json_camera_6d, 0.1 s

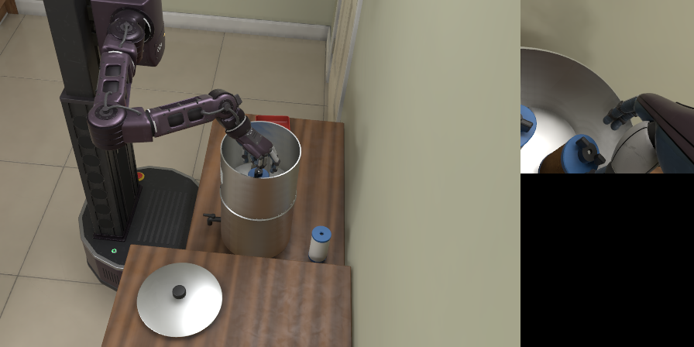R -3 -27 1561, -4 67 74, 94 28 -21, 61, tips 13 5 105, 19 77 106, 5 78 105, -8 33 56, -18 32 50. Base. Camera 1368, 4 -67 -74
{"arm": {"position": [-0.003, -0.027, 1.561], "rotation": [0.351, -0.682, 0.641, 0.935, 0.285, -0.209], "gripper": 0.061, "thumb": [0.013, 0.005, 0.105], "index": [0.019, 0.077, 0.106], "middle": [0.005, 0.078, 0.105], "ring": [-0.008, 0.033, 0.056], "little": [-0.018, 0.032, 0.050]}, "base": [0.000, 0.000, 0.000]}

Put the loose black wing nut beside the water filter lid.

{"arm": {"position": [-0.003, -0.020, 1.567], "rotation": [0.384, -0.673, 0.633, 0.923, 0.309, -0.231], "gripper": 0.039, "thumb": [0.013, 0.018, 0.105], "index": [0.019, 0.066, 0.106], "middle": [0.005, 0.066, 0.105], "ring": [-0.008, 0.033, 0.056], "little": [-0.018, 0.032, 0.050]}, "base": [0.000, 0.000, 0.000]}
